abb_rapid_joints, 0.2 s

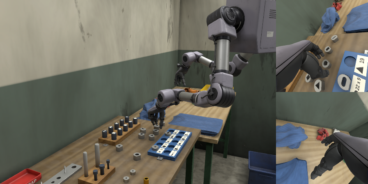R joints 31 -10 76 163 78 -167, 623 -92 207, -13 -1 -99, 97 -19 -12, 96, tips 15 -12 123, 26 105 124, 5 106 125, -16 106 122, -40 102 103. L joints -24 17 108 18 -47 -3, 341 335 65, -1 -1 -100, -99 13 1, 49, tips 15 -15 124, 23 -79 126, 5 -79 125, -11 -40 63, -27 -39 55. Torso joints 678. Base. Camera -702 1149 585, 82 -53 -24, -54 -84 0
T_ROB_R: MoveAbsJ [30.6,-9.8,75.6,162.7,77.5,-167.5], vmax, fine, tool0;
T_ROB_R: g_MoveTo 96.0;
T_ROB_R: Set_thumb [15.0,-12.1,123.1];
T_ROB_R: Set_index [25.9,105.4,124.4];
T_ROB_R: Set_middle [5.0,106.3,125.3];
T_ROB_R: Set_ring [-16.1,106.2,121.7];
T_ROB_R: Set_little [-39.7,102.0,103.2];
T_ROB_L: MoveAbsJ [-24.2,16.9,108.3,18.1,-46.8,-3.3], vmax, fine, tool0;
T_ROB_L: g_MoveTo 49.0;
T_ROB_L: Set_thumb [14.7,-14.7,124.1];
T_ROB_L: Set_index [23.4,-78.8,125.7];
T_ROB_L: Set_middle [5.0,-78.5,125.3];
T_ROB_L: Set_ring [-11.3,-39.6,63.1];
T_ROB_L: Set_little [-27.5,-39.2,54.9];
Set_torso [678.2];
Set_base [0.0,0.0,0.0];

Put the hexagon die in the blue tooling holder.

T_ROB_L: MoveAbsJ [-22.0,14.8,104.9,14.2,-45.3,-0.6], vmax, fine, tool0;
T_ROB_L: g_MoveTo 49.7;
T_ROB_L: Set_thumb [14.8,-14.3,124.4];
T_ROB_L: Set_index [23.4,-79.1,125.7];
T_ROB_L: Set_middle [5.0,-78.8,125.4];
T_ROB_L: Set_ring [-11.4,-39.6,65.9];
T_ROB_L: Set_little [-27.5,-38.1,59.1];
Set_base [-0.3,0.0,0.0];
